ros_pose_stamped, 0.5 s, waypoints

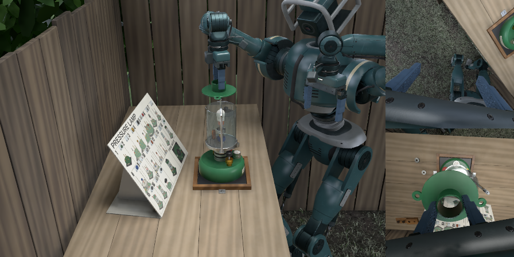R 453 -65 356, 0 -1 -100, 35 94 -1, 49. L 314 273 332, 0 0 -100, 0 -100 0, 110. Base. Camera 1272 1047 881, -48 -75 -45, -83 55 -4
right_pose: {position: {x: 0.4534, y: -0.0645, z: 0.3563}, orientation: {x: -0.177, y: -0.984, z: 0.003, w: 0.002}}
right_gripper: {position: 0.0491}
left_pose: {position: {x: 0.3144, y: 0.2728, z: 0.3322}, orientation: {x: -1.000, y: 0.000, z: 0.000, w: 0.000}}
left_gripper: {position: 0.1100}
base: {forward: 0.0000, left: 0.0000, turn_left: 0.000}

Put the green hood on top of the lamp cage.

right_pose: {position: {x: 0.4630, y: -0.0404, z: 0.3411}, orientation: {x: -0.141, y: -0.990, z: -0.001, w: -0.001}}
right_gripper: {position: 0.0383}
left_pose: {position: {x: 0.3143, y: 0.2729, z: 0.3317}, orientation: {x: -1.000, y: 0.000, z: 0.000, w: 0.000}}
base: {forward: -0.0001, left: 0.0000, turn_left: 0.000}
